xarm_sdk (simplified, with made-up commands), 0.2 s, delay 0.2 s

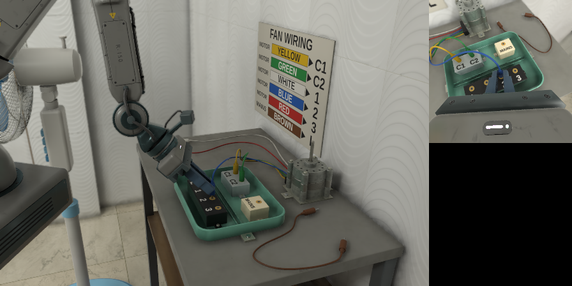R 255 -412 68, 16 -69 -71, -97 -23 1, 11. Base. Camera -452 -598 491, 89 22 -40, 24 -97 0
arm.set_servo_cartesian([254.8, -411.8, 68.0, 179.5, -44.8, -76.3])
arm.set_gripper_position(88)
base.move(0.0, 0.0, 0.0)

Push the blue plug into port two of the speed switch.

arm.set_servo_cartesian([254.8, -411.9, 56.0, 179.5, -44.7, -76.3])
arm.set_gripper_position(0)
base.move(-0.1, 0.0, 0.0)
